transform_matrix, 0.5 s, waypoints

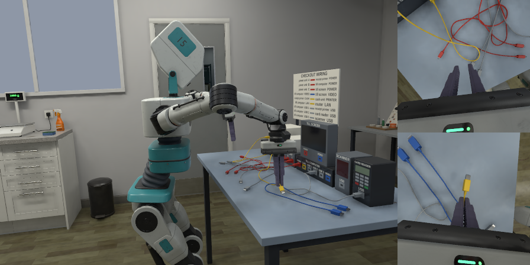R 494 -285 68, 1 -10 -100, -100 7 -1, 3. L 389 313 144, 11 -2 -99, -21 -98 0, 25. Base. Camera 192 -1325 444, -1 99 -15, 100 0 -5
right matrix: -0.067 -0.998 0.006 0.494 -0.993 0.066 -0.096 -0.285 0.096 -0.012 -0.995 0.068; gripper: 0.003
left matrix: 0.972 -0.211 0.107 0.389 -0.210 -0.978 -0.019 0.313 0.109 -0.004 -0.994 0.144; gripper: 0.025
base: 0.000 0.000 0.000

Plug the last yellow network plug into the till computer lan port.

right matrix: 0.482 -0.875 0.051 0.512 -0.871 -0.485 -0.082 -0.218 0.096 -0.005 -0.995 0.124; gripper: 0.000
left matrix: 0.972 -0.211 0.108 0.389 -0.210 -0.978 -0.018 0.313 0.109 -0.005 -0.994 0.145
